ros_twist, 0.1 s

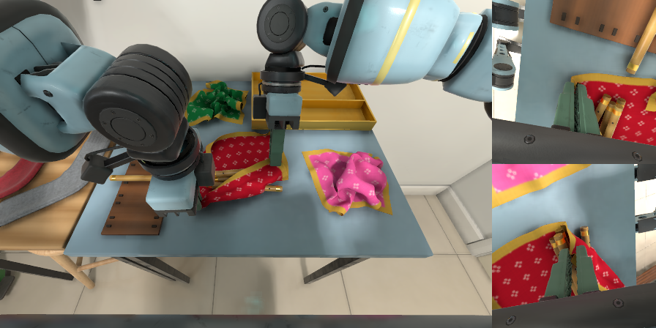R 483 -55 53, -46 1 -89, -89 0 46, 8. L 397 88 41, 0 -1 -100, 100 3 0, 3. Base. Head 0 54. Camera 244 0 366, 58 0 -81, 0 -100 0

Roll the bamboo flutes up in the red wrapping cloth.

right_twist: {linear: {x: -0.034, y: -0.018, z: 0.026}, angular: {x: -0.08, y: -0.22, z: 0.01}}
right_gripper: {position: 0.004}
left_twist: {linear: {x: 0.000, y: 0.000, z: 0.000}, angular: {x: 0.00, y: 0.00, z: 0.00}}
left_gripper: {position: 0.000}
cmd_vel: {linear: {x: 0.000, y: 0.000}, angular: {z: 0.00}}
head: {pan: 0.00, tilt: 0.00}
